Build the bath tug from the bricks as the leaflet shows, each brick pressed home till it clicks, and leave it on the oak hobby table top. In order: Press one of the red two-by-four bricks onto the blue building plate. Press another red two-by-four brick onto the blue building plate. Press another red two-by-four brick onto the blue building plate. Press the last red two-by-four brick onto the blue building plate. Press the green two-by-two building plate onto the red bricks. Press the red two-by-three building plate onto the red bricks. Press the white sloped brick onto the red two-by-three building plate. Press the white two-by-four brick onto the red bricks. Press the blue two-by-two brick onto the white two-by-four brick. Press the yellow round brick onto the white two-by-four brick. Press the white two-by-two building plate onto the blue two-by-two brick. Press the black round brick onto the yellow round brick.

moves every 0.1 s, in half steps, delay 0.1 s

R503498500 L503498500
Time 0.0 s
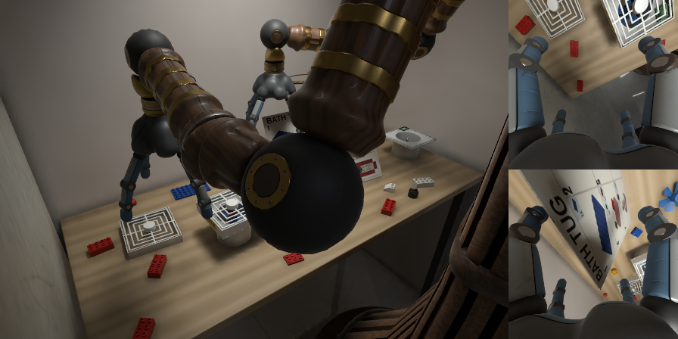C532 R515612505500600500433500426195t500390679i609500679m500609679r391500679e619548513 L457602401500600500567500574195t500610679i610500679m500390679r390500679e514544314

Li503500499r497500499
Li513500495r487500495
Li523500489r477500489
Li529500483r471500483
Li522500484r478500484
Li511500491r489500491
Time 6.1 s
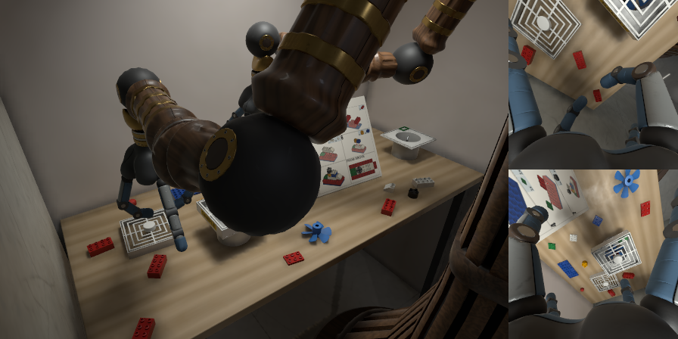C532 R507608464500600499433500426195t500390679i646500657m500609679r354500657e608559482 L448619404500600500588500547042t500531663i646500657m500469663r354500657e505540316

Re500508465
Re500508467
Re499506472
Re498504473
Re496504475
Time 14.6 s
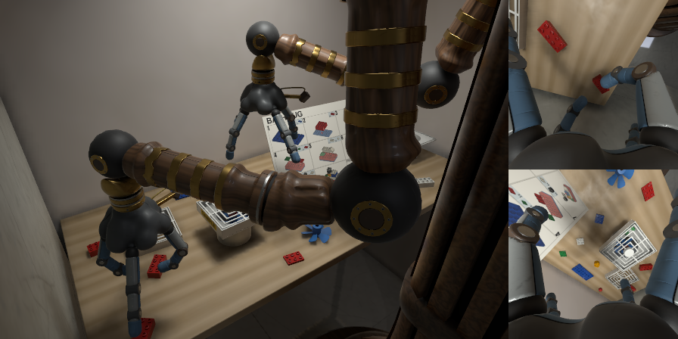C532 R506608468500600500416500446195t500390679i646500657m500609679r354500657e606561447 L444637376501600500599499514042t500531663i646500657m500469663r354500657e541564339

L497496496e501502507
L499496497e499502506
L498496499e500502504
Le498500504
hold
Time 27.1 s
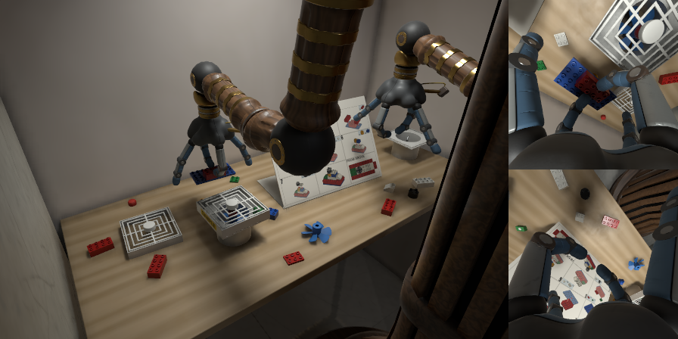C532 R609612489499600500416499446038t500470662i643500660m500527661r357500660e644562395 L475629465499600501547501412024t500522663i617500676m500478662r383500676e525566370

R582500589i502500498r498500498e470518568 L608494438499498497500
R573500589 L612500444499494497500
R562498583 L616502449499488497500t500479483i499500501m500529476r501500501
R545502565 L618502457499484497500e508496434
R526510537 L620502462499484497500
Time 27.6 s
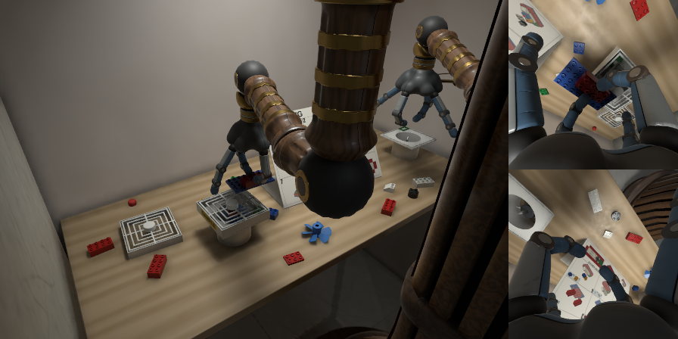C532 R629612513499600499416499446042t500469663i646500657m500530663r354500657e637566414 L505627450499600501553501415024t500522663i616500677m500478663r384500677e531566347

R510516515 L623502470499484497500
R502516501 L624500476499484497500
R499512497 L624498485499484497500
L623500491500482500500
L624506498501482498500
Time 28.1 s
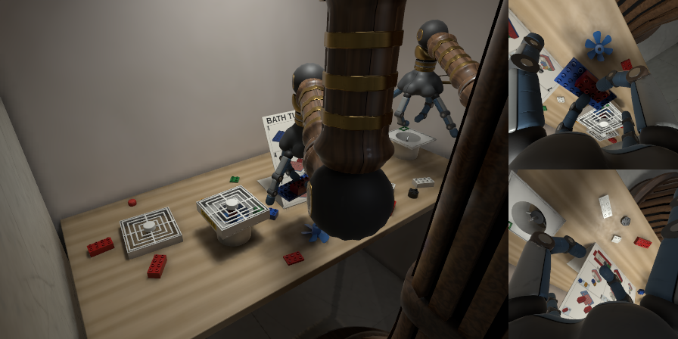C532 R632616516500600500416500446042t500469663i646500657m500531663r354500657e637566415 L539627444499600500566501425024t500522663i616500677m500478663r384500677e533565341

L624514505499484497500
L623530512499484497500
L620550517501484498500
L602564516501486498500
L577568514502490496500
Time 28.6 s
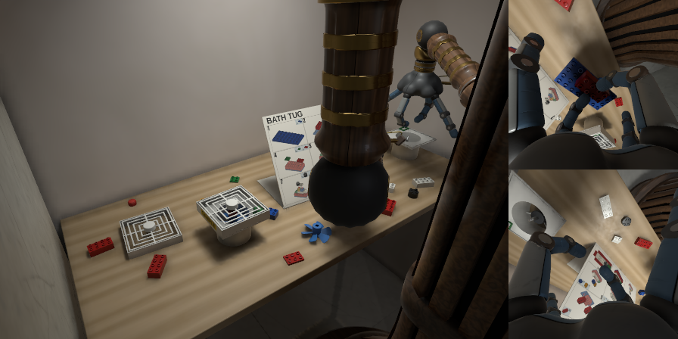C532 R632616517500600500416500446042t500469663i646500657m500531663r354500657e637566415 L573636447499600500577501436024t500522663i616500677m500478663r384500677e534566352

L545570508502494496500
L517572502
L502570501
L498564499
L498550499
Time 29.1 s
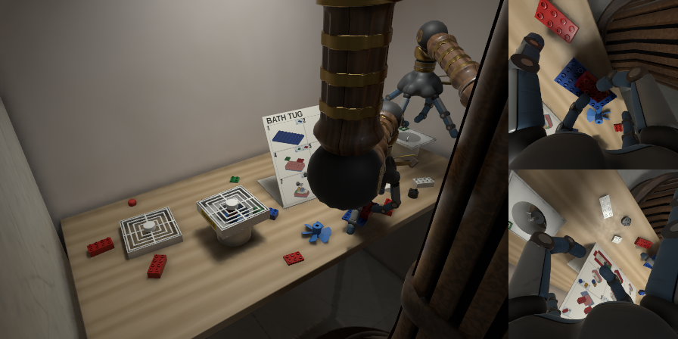C532 R632616517500600500416500446042t500469663i646500657m500531663r354500657e637566415 L582656449499600499580500440024t500522663i616500677m500478663r384500677e535566358

L498530499
L498514499t500489492m500517489
L498506499t500501500m500501500
Lm500499500
L499500497t500502500m500498500
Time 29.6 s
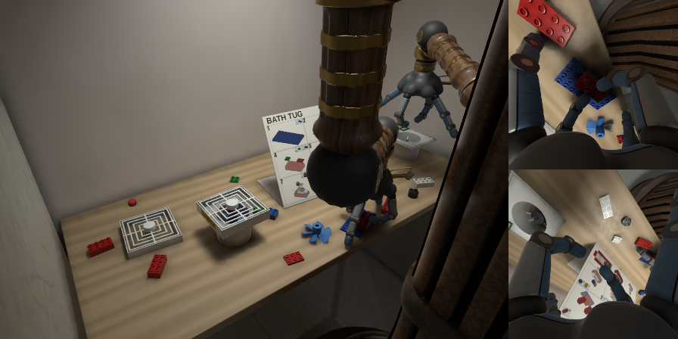C532 R632616517500600500416500446042t500469663i646500657m500531663r354500657e637566415 L581662449500600500580500440025t500522663i616500677m500478663r384500677e535566359

Lt500503500m500497500
L499498497t500503500m500496500
Lt500505500i513500493m500495500r487500493
Li517500491r483500491
L499492497t500502500i519500489m500498500r481500489
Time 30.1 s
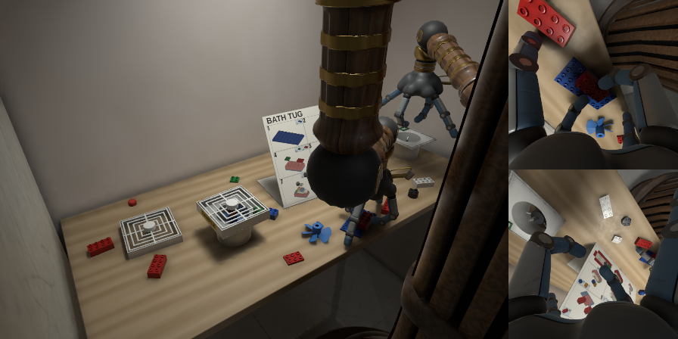C532 R632616517500600500416500446042t500469663i646500657m500531663r354500657e637566415 L581662449500600500580500439036t500528663i626500672m500472663r374500672e535566359

L499480497i515500489r485500489
L504462502500506500500t500505500i510500492m500495500r490500492
L511442506500518500500t500508504m500490506
L524442515500540500500t500512511i506500495m500487512r494500495
L539462528500566500500i504500497m500490510r496500497
